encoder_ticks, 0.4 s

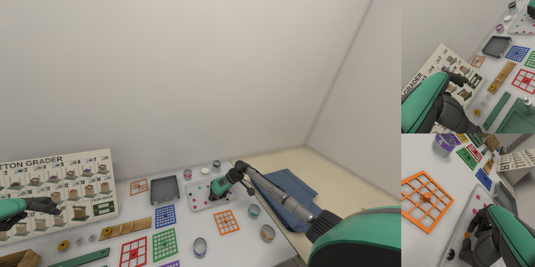R joints 21 40 -20 75 81 -74 -91, 465 -291 -1, 13 0 -99, 8 100 1, 4, tips 18 33 106, 18 60 107, 6 44 74, -10 40 66, -22 39 59. L joints 114 92 -113 131 81 -53 12, 402 270 251, 1 0 -100, -87 49 -1, 96, tips 15 12 123, 24 -105 124, 6 -106 125, -10 -40 66, -22 -39 60. Torso joints 333. Base. Camera 104 -35 617, 80 -35 -48, -39 -92 2
2286,2505,1825,2902,2967,1207,1015,4,18,33,106,18,60,107,6,44,74,-10,40,66,-22,39,59,3346,3097,759,3533,2966,1451,2184,96,15,12,123,24,-105,124,6,-106,125,-10,-40,66,-22,-39,60,333,0,0,2048

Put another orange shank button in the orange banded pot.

2285,2510,1826,2912,2965,1204,1024,2,18,34,105,18,59,107,6,44,69,-10,40,62,-21,39,56,3347,3097,759,3534,2966,1450,2184,96,15,12,123,23,-106,124,6,-106,125,-10,-40,66,-21,-39,60,333,0,0,2048
